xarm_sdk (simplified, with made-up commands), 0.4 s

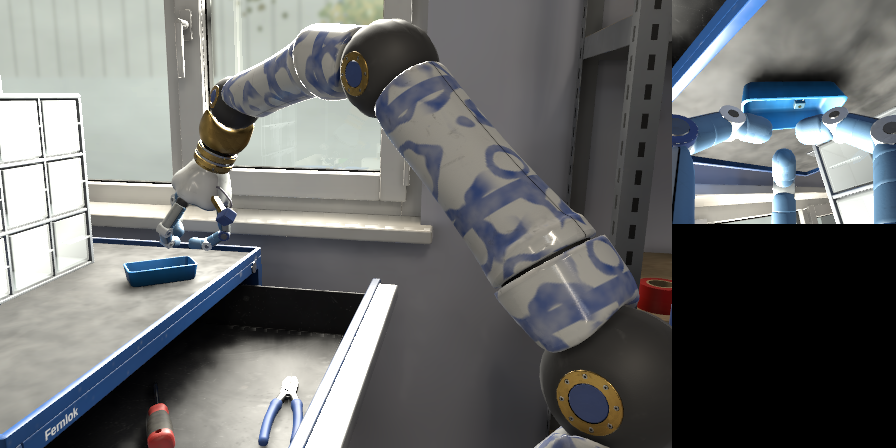R 176 -671 210, 22 -43 -88, 85 -36 39, 20, tips 0 -18 133, 15 9 132, -16 9 133. Camera 472 234 440, -53 -82 -21, -84 55 1
arm.set_servo_cartesian([175.6, -670.5, 209.8, 156.0, 16.6, 59.6])
arm.set_gripper_position(121)
arm.move_thumb(0.0, -18.3, 132.9)
arm.move_index(15.2, 9.4, 132.4)
arm.move_middle(-15.7, 9.1, 132.6)

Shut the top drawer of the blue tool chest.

arm.set_servo_cartesian([117.1, -587.5, 201.2, 156.0, 11.9, 55.9])
arm.set_gripper_position(118)
arm.move_thumb(0.0, -18.5, 132.9)
arm.move_index(15.3, 9.5, 132.3)
arm.move_middle(-15.1, 8.5, 132.8)
